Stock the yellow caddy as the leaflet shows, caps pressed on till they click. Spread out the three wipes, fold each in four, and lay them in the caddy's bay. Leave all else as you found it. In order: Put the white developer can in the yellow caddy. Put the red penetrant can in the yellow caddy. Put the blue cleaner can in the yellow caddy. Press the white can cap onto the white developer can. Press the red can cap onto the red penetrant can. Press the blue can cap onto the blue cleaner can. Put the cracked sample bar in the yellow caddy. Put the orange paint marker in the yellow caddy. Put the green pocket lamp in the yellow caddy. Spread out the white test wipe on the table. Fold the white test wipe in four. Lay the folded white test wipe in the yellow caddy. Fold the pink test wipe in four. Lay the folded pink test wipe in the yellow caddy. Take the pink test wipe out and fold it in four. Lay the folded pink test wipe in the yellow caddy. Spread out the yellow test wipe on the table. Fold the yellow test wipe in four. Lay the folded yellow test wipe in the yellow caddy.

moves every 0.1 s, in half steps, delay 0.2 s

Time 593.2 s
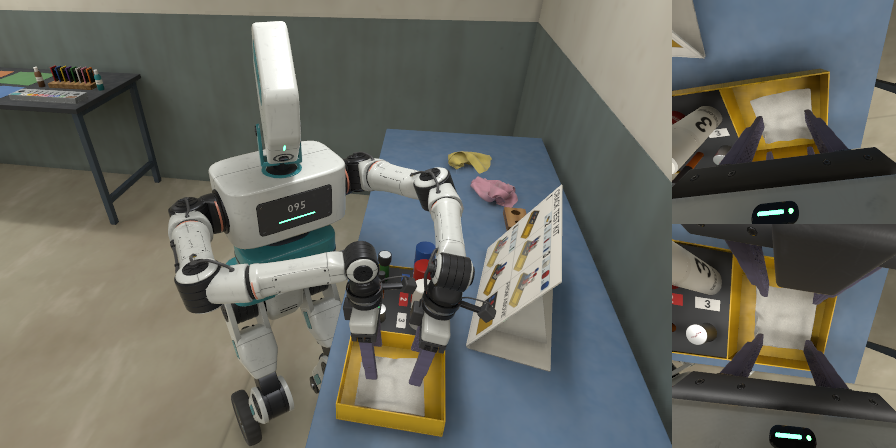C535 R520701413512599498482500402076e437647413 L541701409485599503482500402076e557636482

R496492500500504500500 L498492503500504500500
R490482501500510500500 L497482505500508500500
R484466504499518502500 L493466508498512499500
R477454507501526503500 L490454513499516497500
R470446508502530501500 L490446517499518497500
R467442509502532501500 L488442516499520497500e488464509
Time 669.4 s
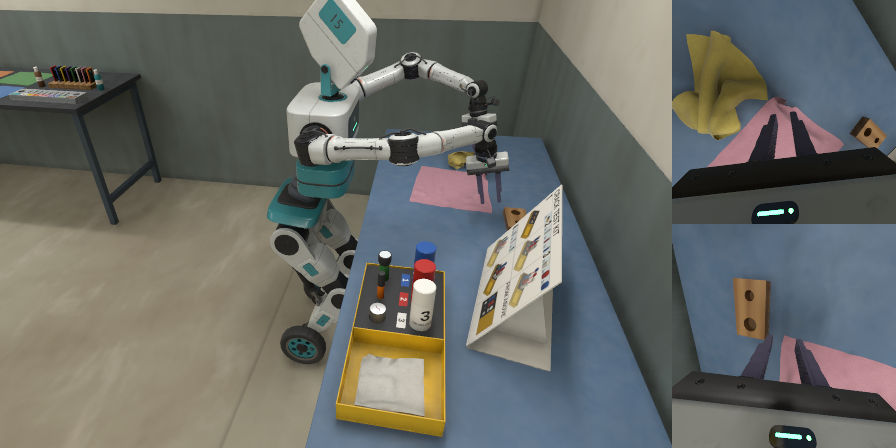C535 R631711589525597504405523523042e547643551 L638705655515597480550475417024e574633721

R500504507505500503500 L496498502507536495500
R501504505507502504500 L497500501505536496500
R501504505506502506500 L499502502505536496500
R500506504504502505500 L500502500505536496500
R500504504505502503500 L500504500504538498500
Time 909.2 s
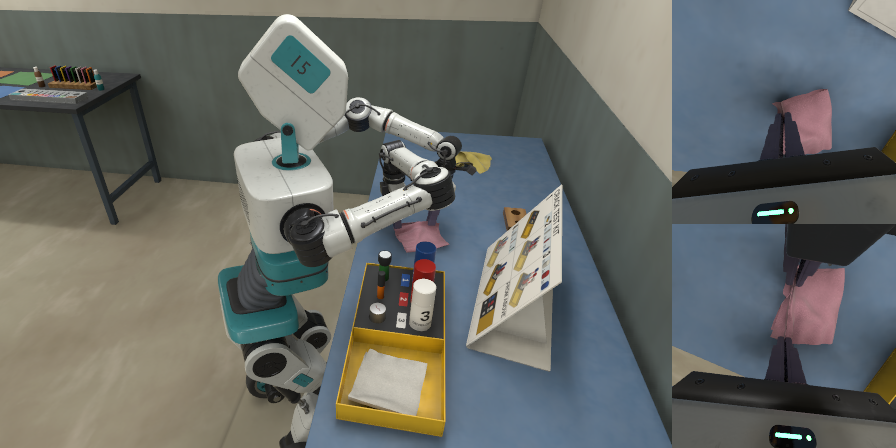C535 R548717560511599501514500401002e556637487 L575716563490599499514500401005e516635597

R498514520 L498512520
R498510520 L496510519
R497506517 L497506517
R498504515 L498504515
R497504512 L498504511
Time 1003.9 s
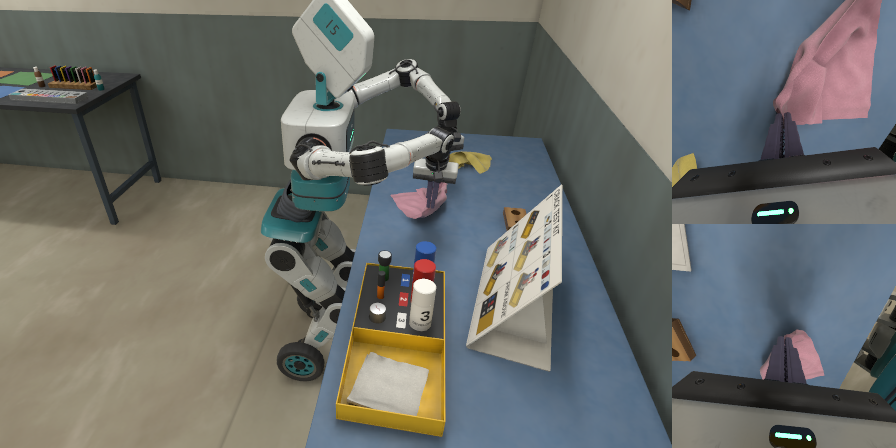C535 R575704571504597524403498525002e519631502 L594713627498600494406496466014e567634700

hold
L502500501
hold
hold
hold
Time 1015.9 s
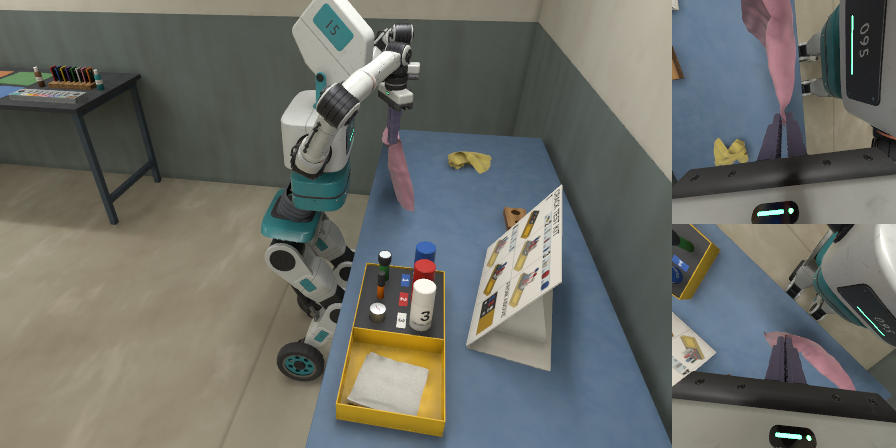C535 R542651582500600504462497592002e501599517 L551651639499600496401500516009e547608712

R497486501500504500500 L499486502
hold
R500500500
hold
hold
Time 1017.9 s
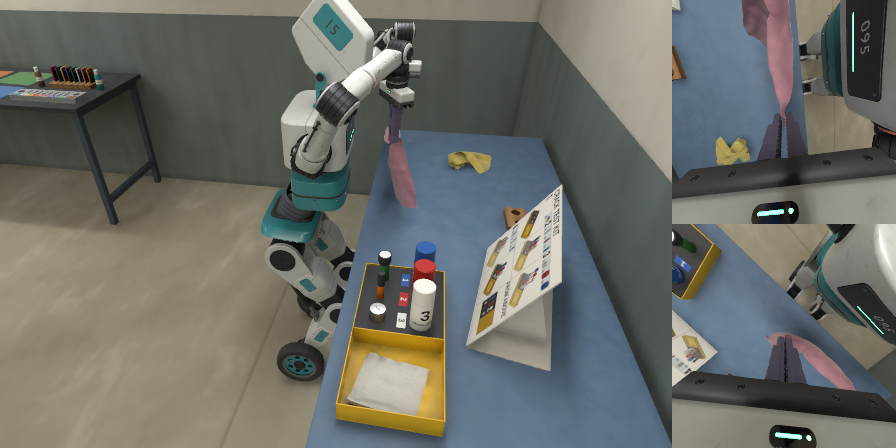C535 R544653580500600504459497591002e502599517 L554652640499600497401500517009e548610712

R536522493501492498500 L535522495
R539518493501494498500 L539520493
R539518493500494500500 L539518493e510506492
R539520493500494500500 L539518493
R539520493499494497500 L539520493
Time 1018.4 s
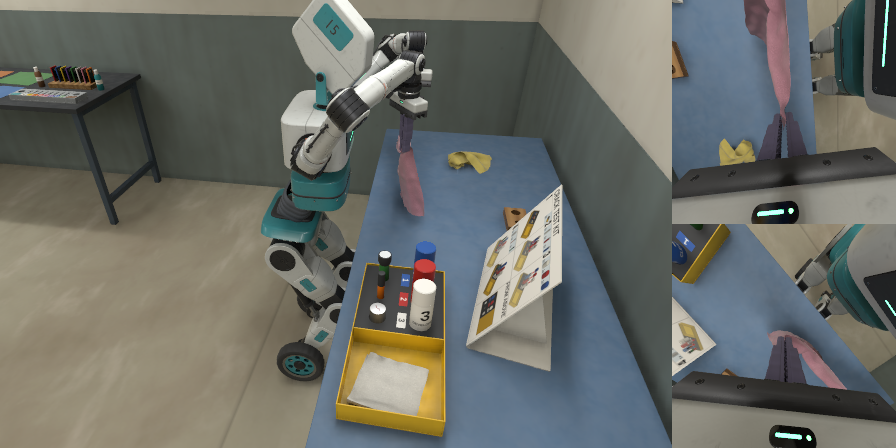C535 R554659579500600503453497588002e508602517 L564659638499600497401499517009e552613711

R539522493499492497500e516506505 L539522493499500497500
R541524494500492496500 L541524494500500496500
R541526494499492495500 L541526494499500495500
R539528493499492495500 L539528493499500495500
R538530494499492495500 L538530494499500495500
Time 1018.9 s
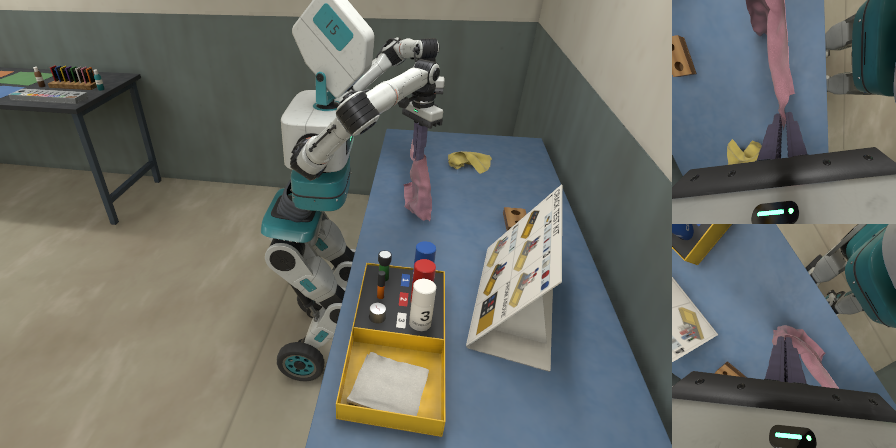C535 R565665577502600503447499584002e514604518 L575665636501600496402502517009e556617709

R537530492500492493500 L537532492499500495500
R539532493498492492500 L539534493500500493500
R539536493498494492500 L539534493498500492500
R541538494498494492500 L541536494498500492500
R539536493498494492500 L541538494498500492500e506510497
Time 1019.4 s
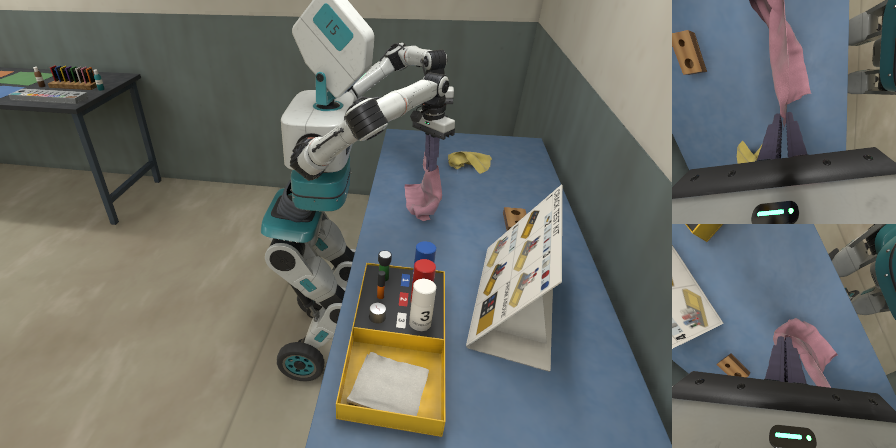C535 R576674575508600502441503580002e519608518 L586674634507600495402508517009e559621708

R539536493498494492500 L539536493498500492500
R537536492498494492500e512510503 L536534493498500492500
R536536493500496493500e512508503 L535536492500500493500
R534534494500496493500 L534536494500500493500
R531534495500498493500 L531534495499500495500
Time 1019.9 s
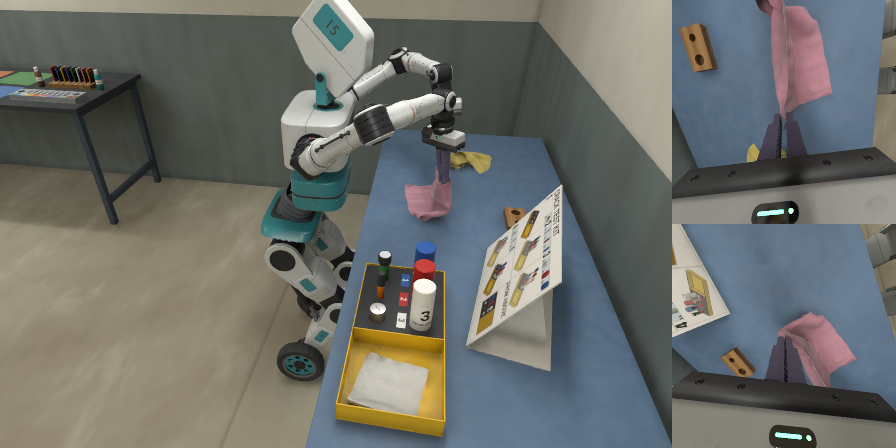C535 R586684573515599501437509577002e524612519 L597684632514599494403515517009e561625706

R528536496500500493500 L528534496499500495500
R528536496499500495500 L528536496499500495500
R528536496499500495500 L529536494499500495500
R528534496499500495500 L528534496499500495500
R526532495499500495500 L525532496499500495500
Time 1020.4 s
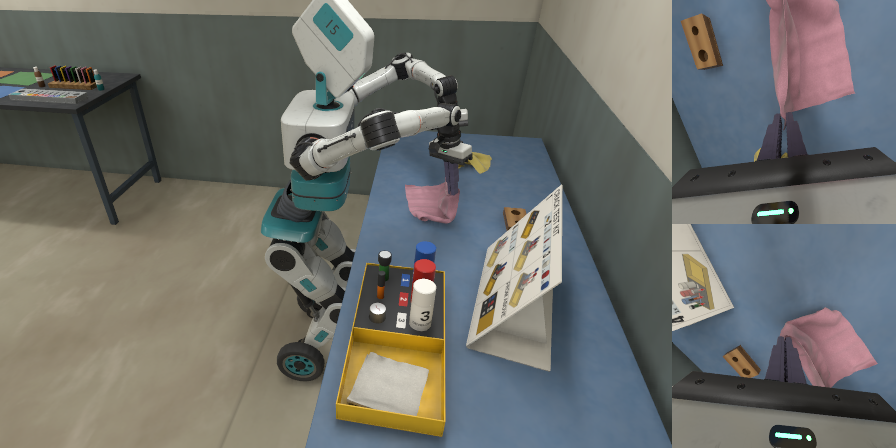C535 R594694572520598500437513576002e528616519 L605694631519598493403520517009e564630705

R524530495499500495500 L522530494499500495500
R521526496500500496500 L521526496
R513520498 L515520497499500497500
R508510498499500497500 L508512498
R504504500 L503504499
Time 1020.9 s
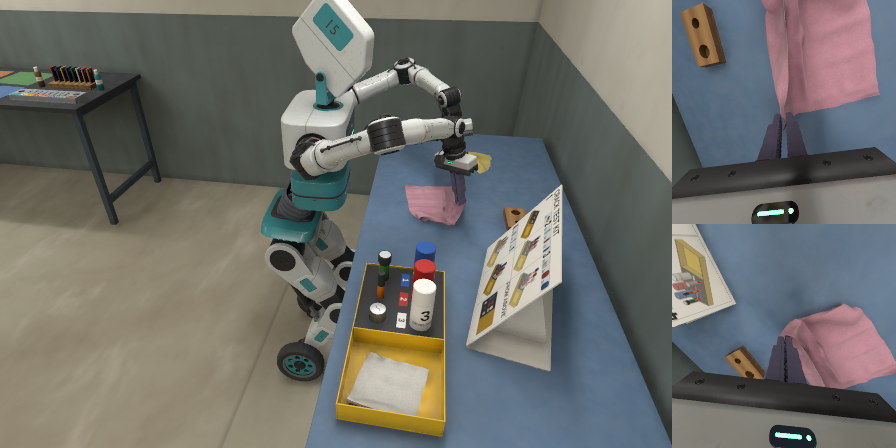C535 R600702570523597500437515576002e531619520 L610701630522597493404523517009e566633704

hold
R500500500
hold
hold
hold
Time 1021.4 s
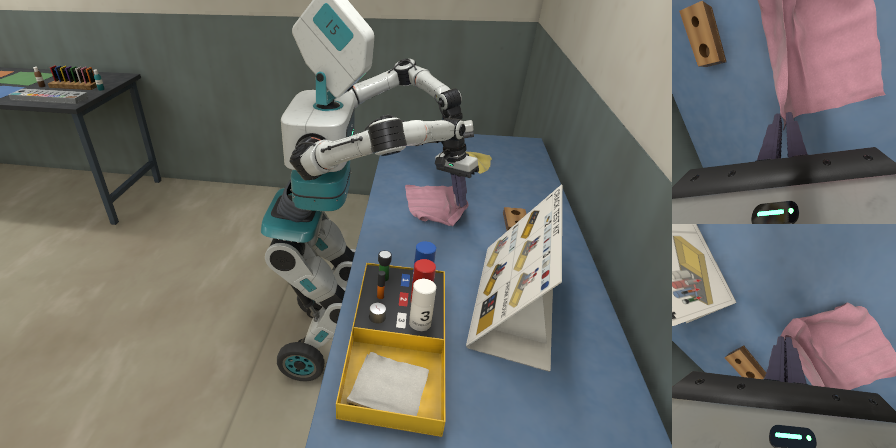C535 R601702570524597499437516576002e532620520 L611702630523597492404524517009e566634704

hold
R493492500502504501500 L492492502
R483484502503510502500 L484484504501500503500
R471472506504516505500 L472472504501500505500
R463464508503522506500 L462464506501500505500
R457458507505526507500 L457458507500500507500
R452454507507528508500e472470500 L451454508501500510500
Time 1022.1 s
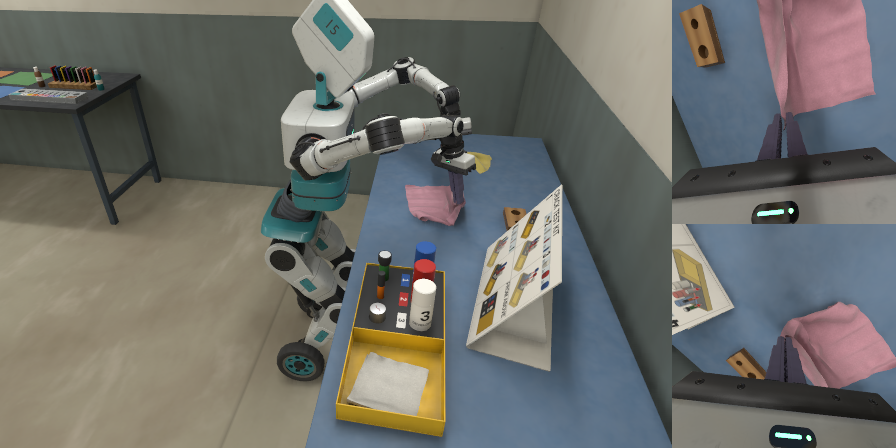C535 R596698571522598499444513582002e529617520 L607698630521598493404522517009e565631706

R451452508507530508500 L448454509503500511500
R451452508507530508500 L450452510502500508500
R451454508507530508500 L453454509502500508500e484472507
R453456509507530508500 L454456508502500508500
R456460509505530507500 L457460507502500508500
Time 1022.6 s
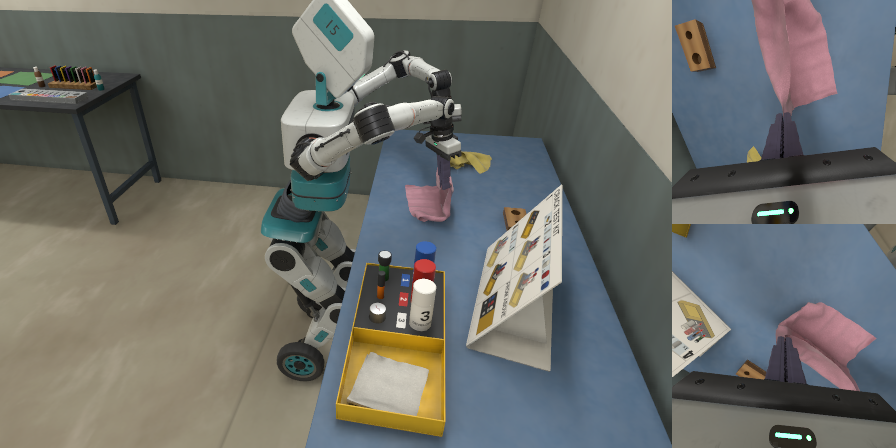C535 R583685573515599500469504595002e521609519 L593685633514599494403515517002e561625708

R461464507503530506500 L461462507
R465466505503532506500 L464466507501500505500
R466468506503532506500 L466468506501500505500
R466470506503532506500 L466470506501500505500
R466470506501534505500 L466472506501500505500
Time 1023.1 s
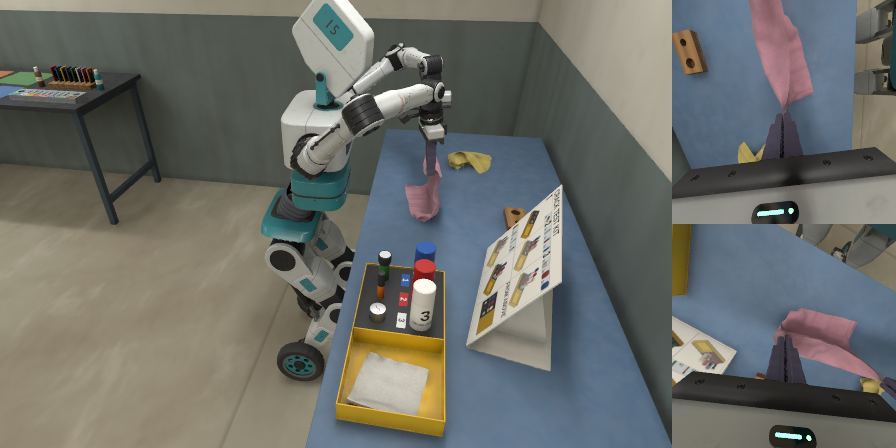C535 R572674575509600501498499600002e514604519 L582674635508600495402509517002e557620710

R467472504501534505500e473478510 L468472507
R469472505504532505500e475480506 L469472505500500504500
R468470507504532505500e484492500 L467470504501500505500
R468470507501532505500e490498497 L467470504501500505500
R469470505501532505500e488496497 L468470507
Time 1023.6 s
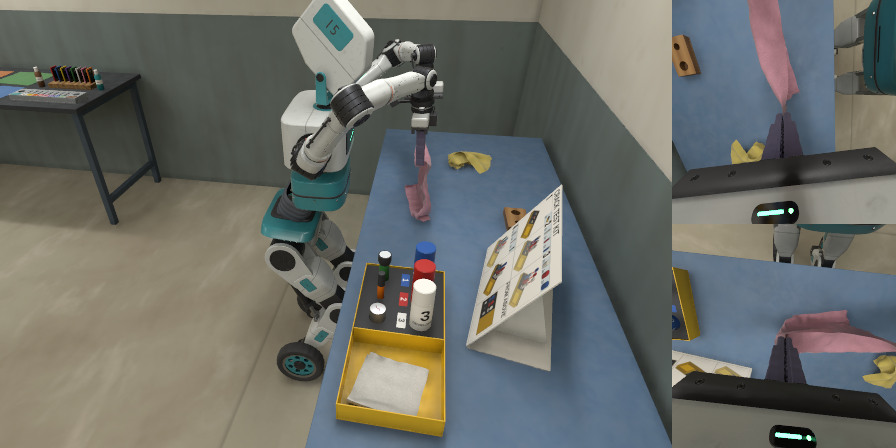C535 R564667577506600502527497596002e509600521 L574667636505600495402505517002e555617711

R468470507501534505500e487496495 L468470507500500504500
R469472505501534505500e490500494 L468472507501500505500
R471474506502532504500e489498496 L472474504
R475478504502532504500e489498496 L475478504501500503500
R476480505502532504500e493500496 L477480503501500503500
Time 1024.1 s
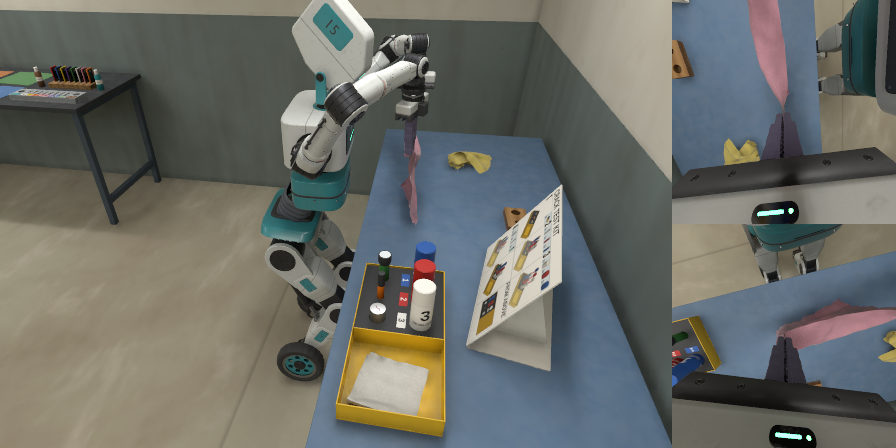C535 R554658579502600503558497581002e505599519 L564658638500600496402501517002e552613711

R482484503501534503500e491498499 L482484503
R485486503499534502500e489492503 L485486503
R485486503499532502500e493496500 L486486504
R486486504501532503500e497500498 L485486503
R487488502501532503500e494498499 L485488503
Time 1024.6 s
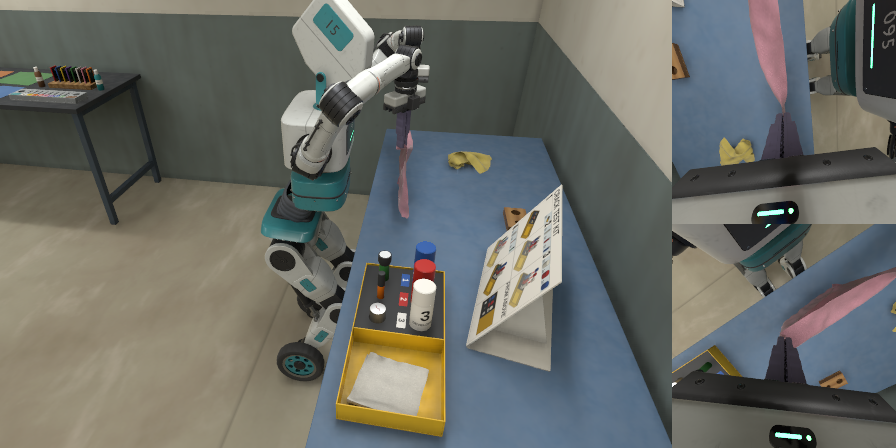C535 R548653580501600503581498559002e502598519 L559653639499600497402500517002e550611711

R485488503499532502500e494498499 L485486503
R484486504499534502500e498502496 L485486503
R485486503502534501500 L485486503
R486488501502534501500 L486488504
R485486503499532502500 L486488504
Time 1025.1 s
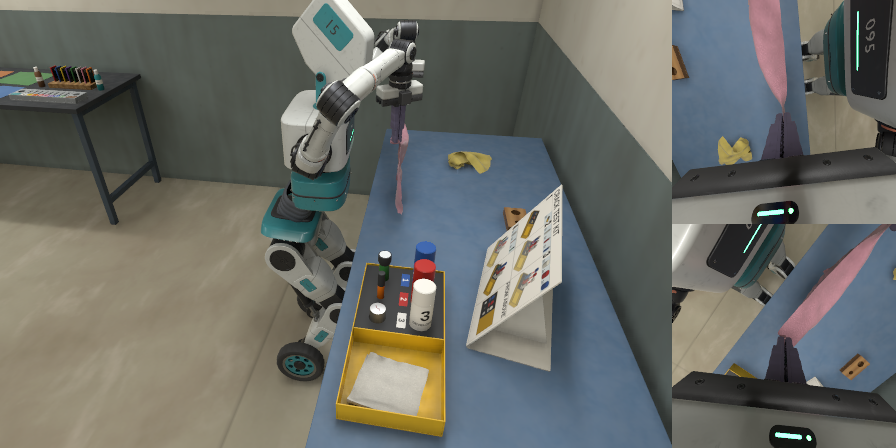C535 R544650580500600503595499530002e500598518 L555650640499600497402500517002e548609712

R486488504499530502500 L487488502
R492490502499526502500 L490490501
R493494500500516500500 L493492500
R496496500500510500500 L495496501
hold
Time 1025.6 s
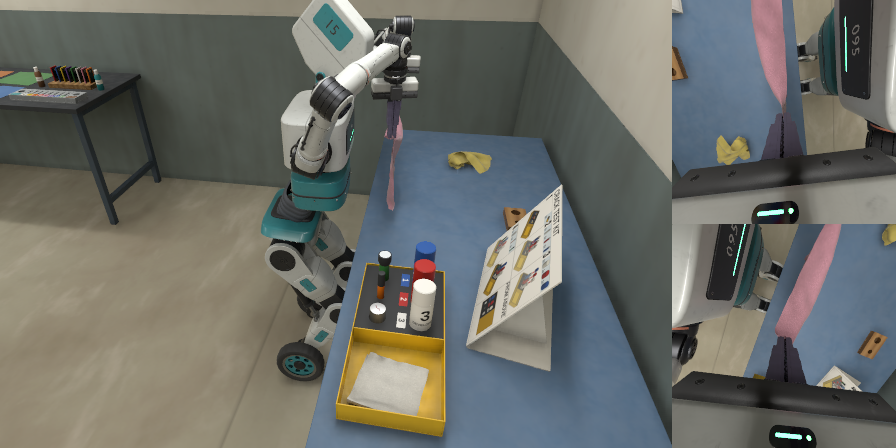C535 R541646581500600503600500503002e496595520 L551646640499600497402500517002e546608712

L500500500
hold
hold
hold
hold
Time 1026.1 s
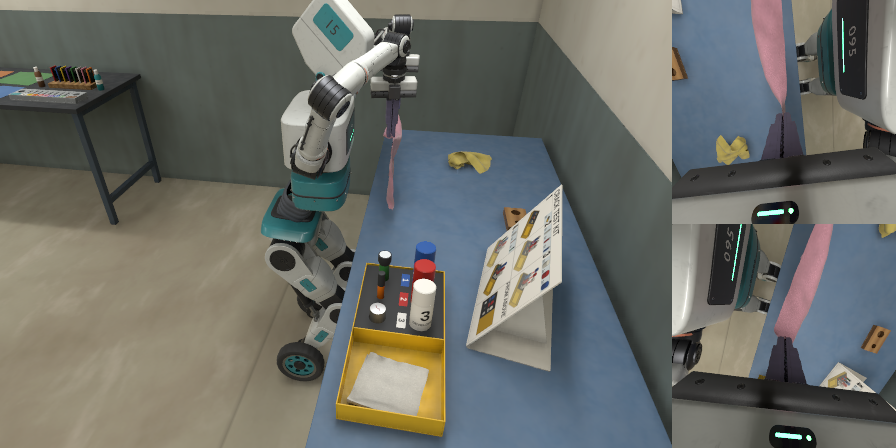C535 R540646581500600503600500500002e496595520 L551646640499600497401500517002e546607712

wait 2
R502506501 L503506499
R505512499 L505512499
R511522497 L510522499e501504505
R515530497 L515530497
R523532497 L523532497
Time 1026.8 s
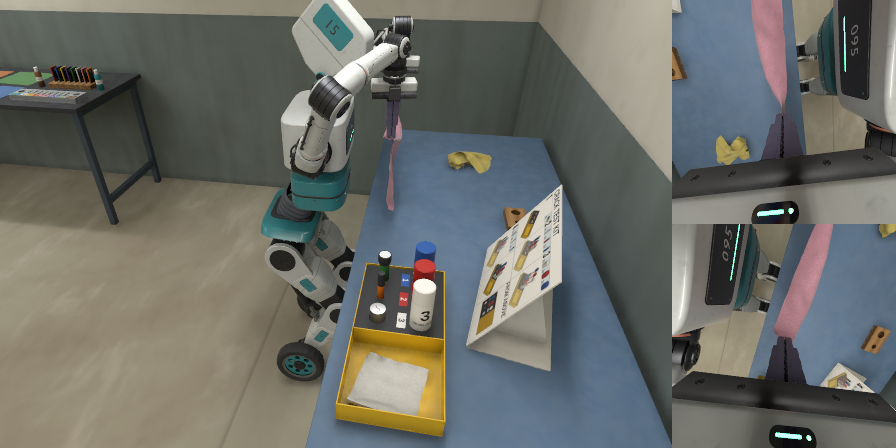C535 R541648581501600503600499500002e497595520 L552648640499600497402500517002e547608712

R528530496 L528530496
R531528495 L534526494
R535522492 L536522493
R538518494 L537520492
R539518493 L539518493
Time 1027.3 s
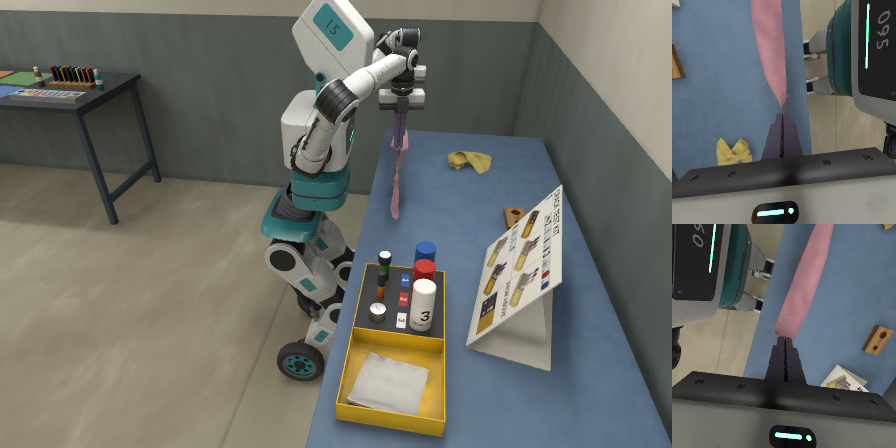C535 R548656579500600503600500500002e502597519 L559656639499600497401499517002e551612712

R539520493 L539518493
R541520494 L539520493
R541522494499500497500 L541524494499500497500
R540524491500500496500 L541526494499500495500e507508495
R539526493500500496500e514504504 L539526493499500495500
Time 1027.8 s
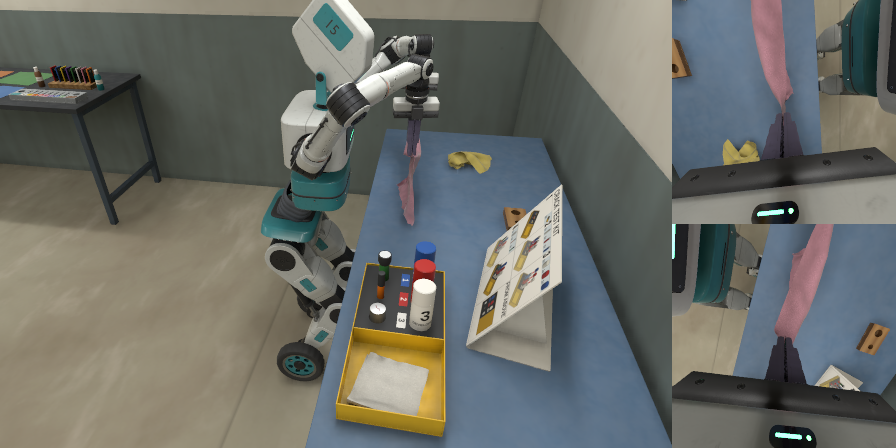C535 R559662578500600503600500500002e509600521 L570662637499600497402499517002e555616709

R539528493499500495500 L537526492499500495500
R538530494500500493500 L538530494499500495500
R538532494500500493500 L538532494500500493500
R539532493498500492500 L539532493500500493500
R539534493498500492500 L539534493498500492500
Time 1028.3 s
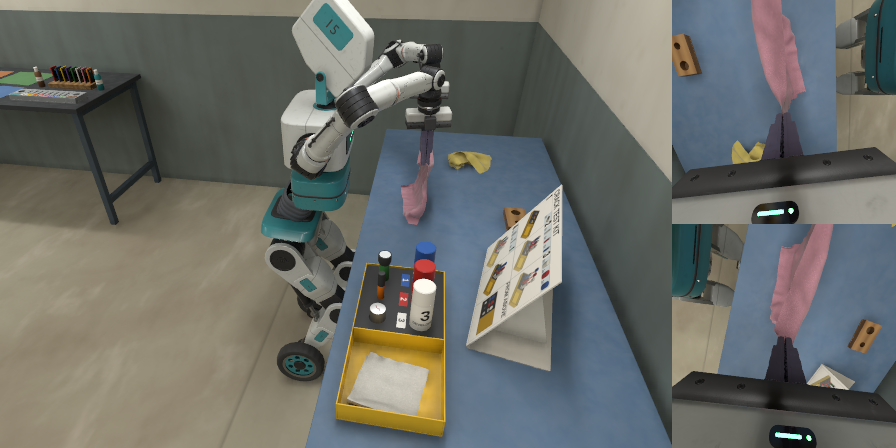C535 R570669576505600503600495500002e514602521 L581670635504600496402504517002e558619708

R539536493500500493500 L541536494498500492500
R541538494500500493500 L541538494498500492500
R539536493498502492500 L540536491498500492500
R536536493498502492500 L536536493500500493500
R535534495500500493500 L534534494500500493500
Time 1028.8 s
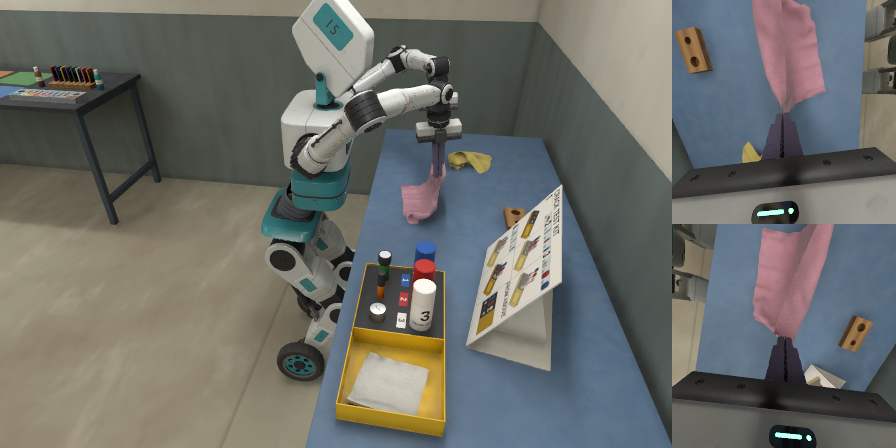C535 R581679574511599501599489501002e519605522 L592679633511599495402511517002e561624707

R534534494500500493500 L534534494498500492500
R532536493500500493500 L531534495
R529536494500500493500 L528536496499500495500e505510496
R528536496499500495500 L529536494499500495500
R528534496499500495500 L528534496499500495500
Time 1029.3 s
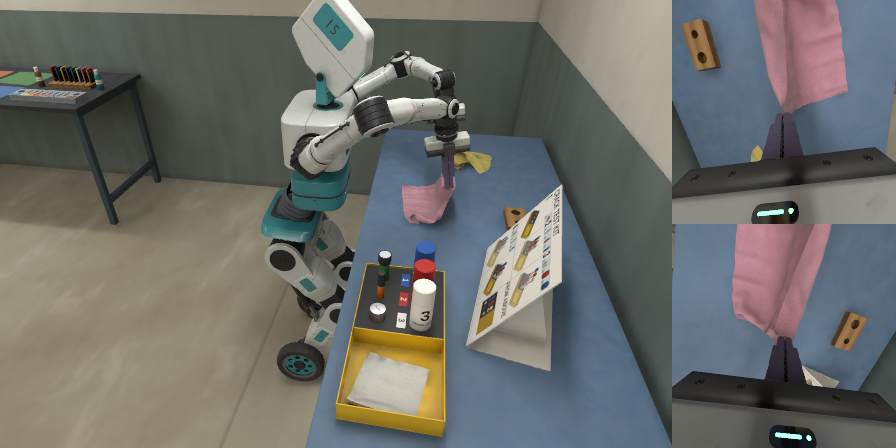C535 R590689572518598500598482500002e524609523 L601689632516599494403517517002e563628706

R526534495499500495500 L528534496499500495500
R526534495500500493500 L526534495499500495500
R524530495 L522532494499500495500
R521526496500500496500e516522493 L520526498499500495500
R515518497e512520491 L514518499
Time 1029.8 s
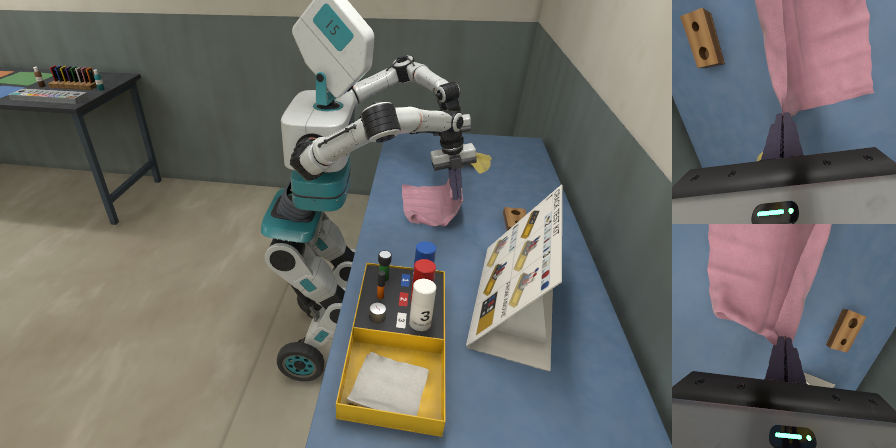C535 R598699571522597500597478500002e529613524 L608699630521598493404522517002e565632704

R508510498499500497500e506510497 L508510498
R503504499 L504504498
L502502501501500498500
R500500500 L500500500
hold
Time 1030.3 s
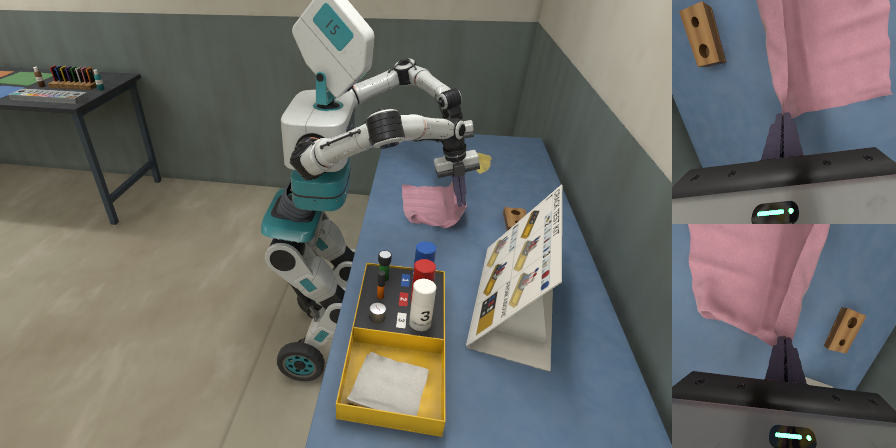C535 R601702570524597499597476501002e530616523 L611702630523597492404524517002e566634704

hold
hold
R504500500 L504500500
R510498499499500497500 L510500499498500499500
R516498496 L517498498499500497500
R524498495500500496500 L523498497499500495500
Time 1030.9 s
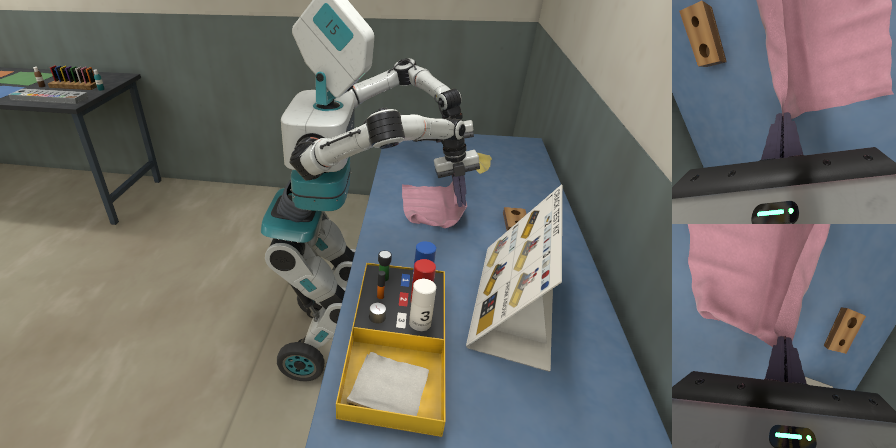C535 R601702570525597499597475501002e531616523 L612702630523597493404524517002e566634703

R528498496499500495500 L526498495499500495500
R531498495499500495500 L531498495499500495500
R531498495499500495500 L531498495499500495500
R528496496500500493500 L529498494500500493500
R524496495500500493500 L525496494
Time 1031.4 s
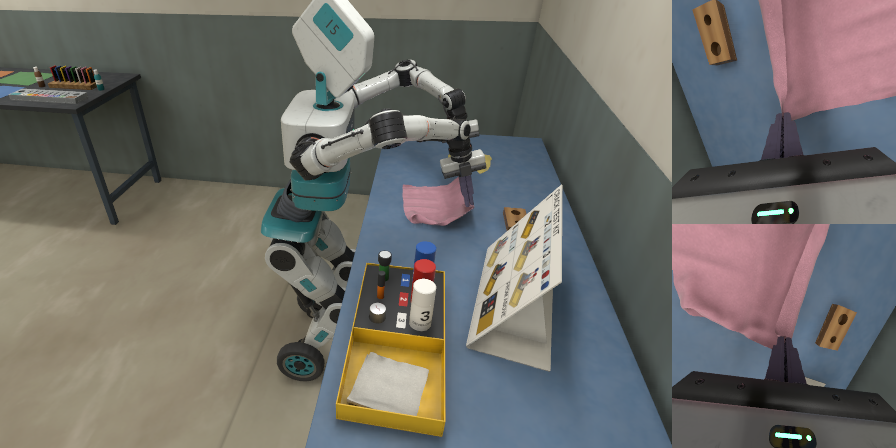C535 R608702569528596498596472501002e533617525 L619702629527596491406529517002e567635701

R521498496 L521496496500500496500
R515500497499500497500 L515498497
R510500499 L507500500499500497500
L503500499
hold
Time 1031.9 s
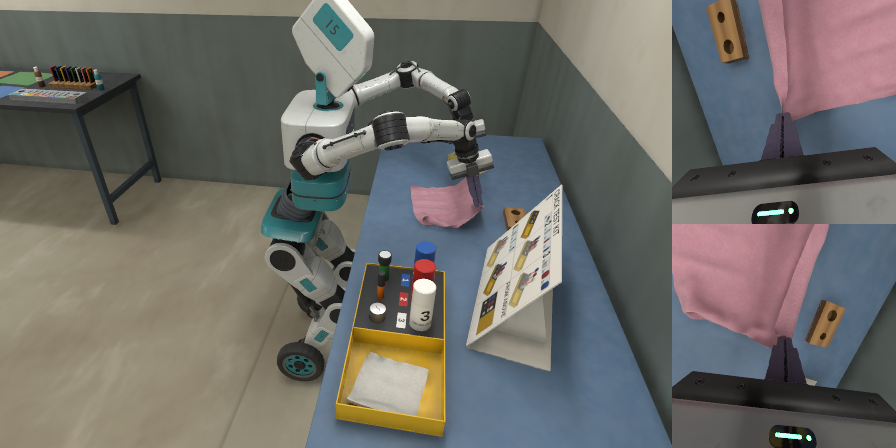C535 R614701568532595498595468501002e534618526 L624701627531595491407532517002e568635699

hold
hold
R495492501 L495492501
R489484503 L489484503501500503500
R480474502501500503500 L482474503
R475466504501500505500 L475466504501500503500
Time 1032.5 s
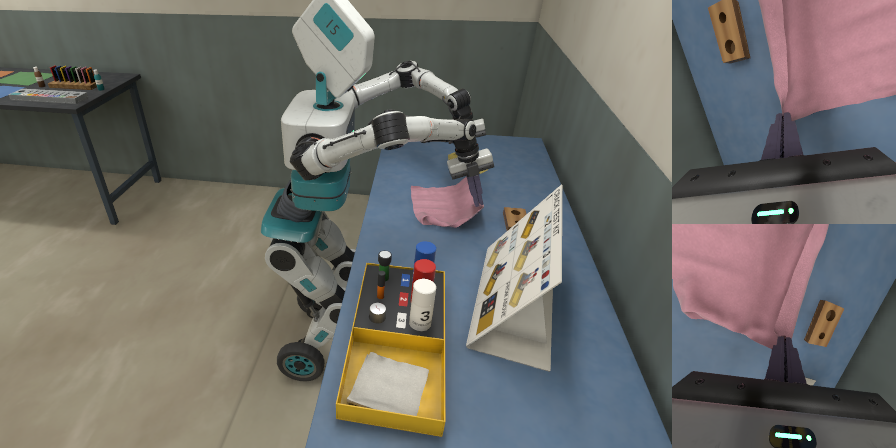C535 R613700568533594498595467501002e533617525 L623700628531595491407532517002e567634700

R469460505 L469460505500500504500
R466456506500500504500 L468456507501500505500
R466454506501500505500 L466456506501500505500
R467456504501500505500 L466454506501500505500
R466456506500500504500 L466456506501500505500
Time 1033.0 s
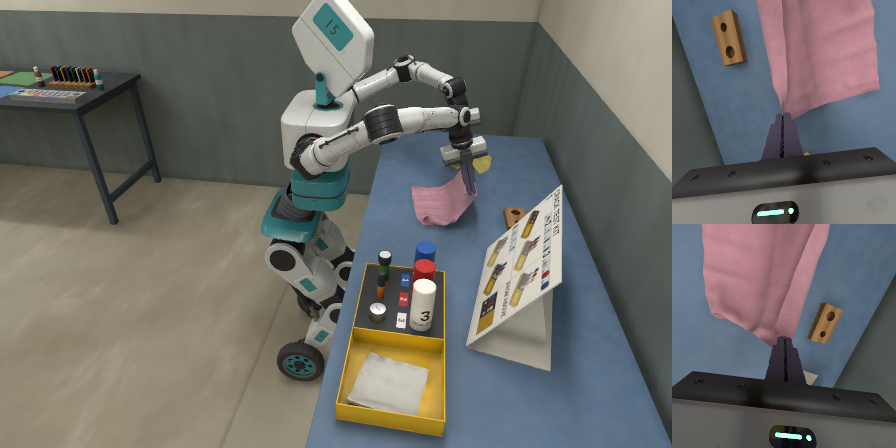C535 R605689570529596499596471501002e528612523 L615689629528596492406529517002e565629702

R466456506500500504500 L466456506501500505500e485474505
R466456506501500505500 L466456506500500504500e485472505
R465456508501500505500 L466456506500500504500
R464458507500500504500 L464458507501500505500
R464460507500500504500 L461460507
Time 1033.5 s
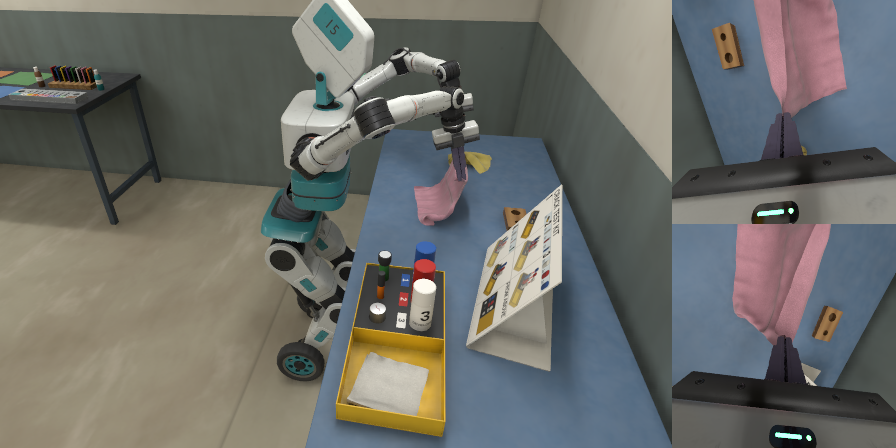C535 R596676571525597500597475501002e522608522 L606676630524597492405525517002e561622704

R461460507501500505500 L461460507501500505500
R461460507501500505500 L461460507
R461460507500500504500e476482505 L461462507501500505500
R461460507500500504500e476482505 L461460507
R462462506501500505500e480484502 L462460506501500505500
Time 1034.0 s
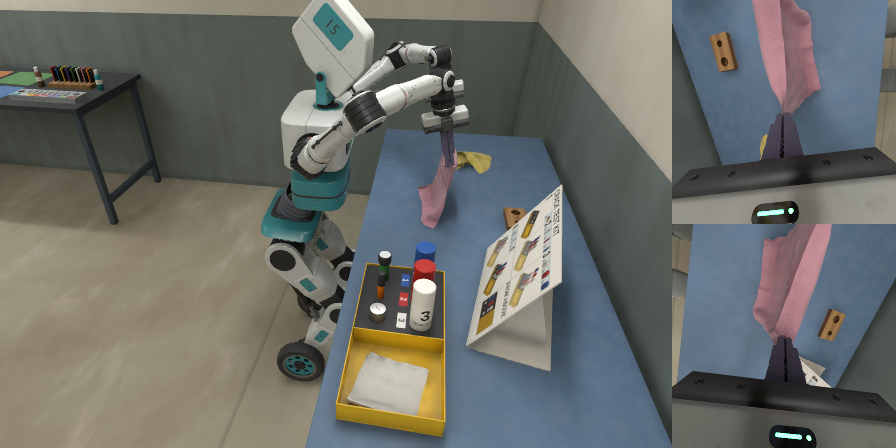C535 R585665573521598500598479501002e516603522 L595665633520598493404520517002e557618706

R465462505501500505500 L465460505
R469460505 L469462505501500503500
R471460506 L471462506
R476460505499500502500 L476460505
R482462503 L482462503
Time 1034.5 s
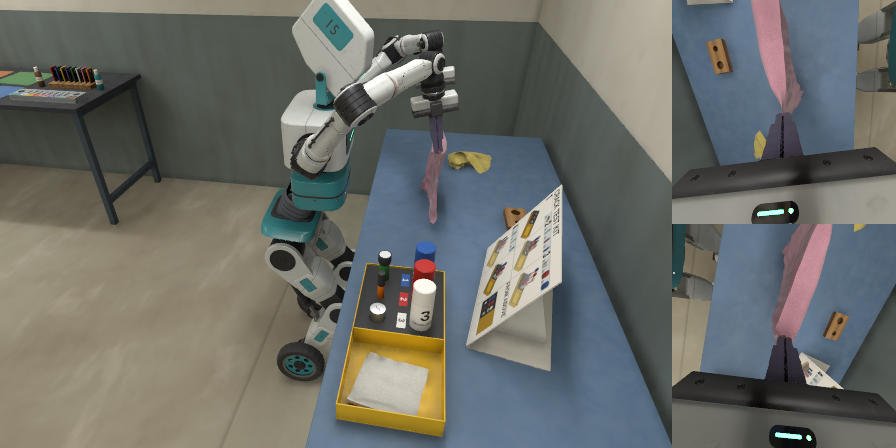C535 R575654575519598501598481501002e510599522 L586654634517598493403518517002e554613706

R486466504 L486466501
R487472502 L487470502
R490480501 L492480502
R496490500 L495490501
R500496500
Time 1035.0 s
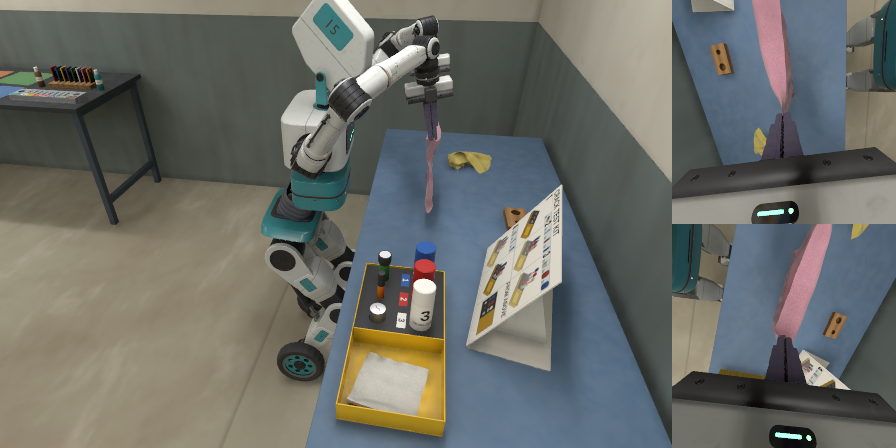C535 R571645575518598500598482501002e508597523 L582645635517598493403518517002e551609705

L500498500
hold
L500500500
hold
hold
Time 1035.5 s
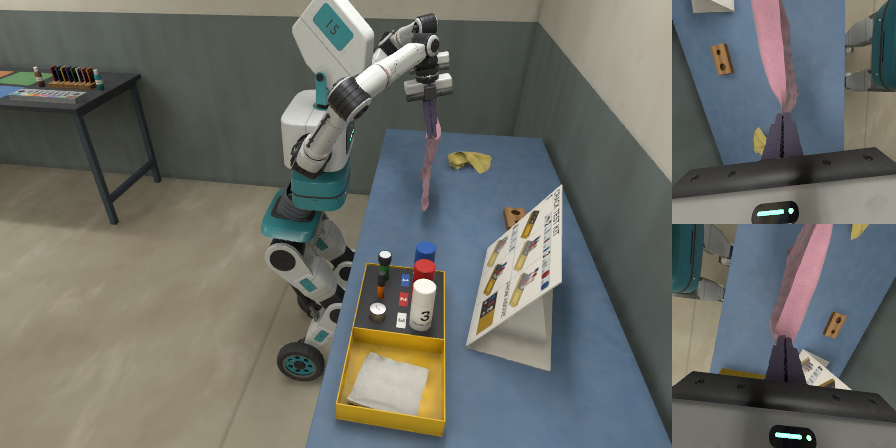C535 R571645575518598500598482501002e508597524 L582645635517598494403518517002e551609705

hold
hold
hold
hold
hold
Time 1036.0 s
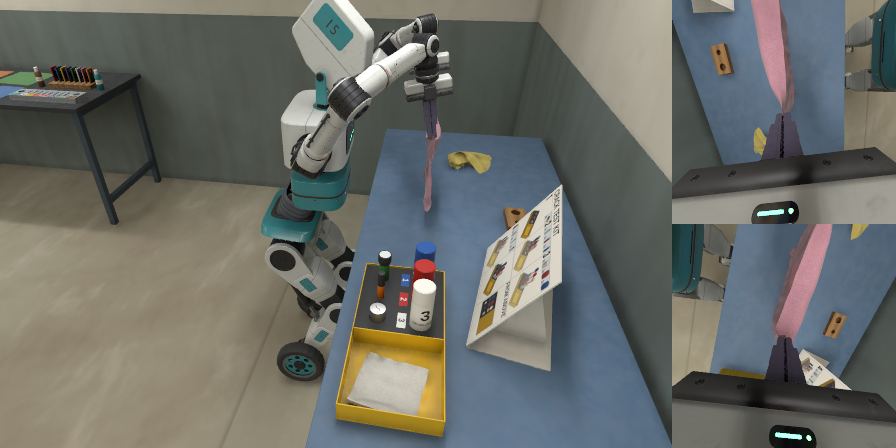C535 R571645575518598500598482501002e508597524 L582645635517598494403518517002e551609705

hold
hold
hold
hold
hold
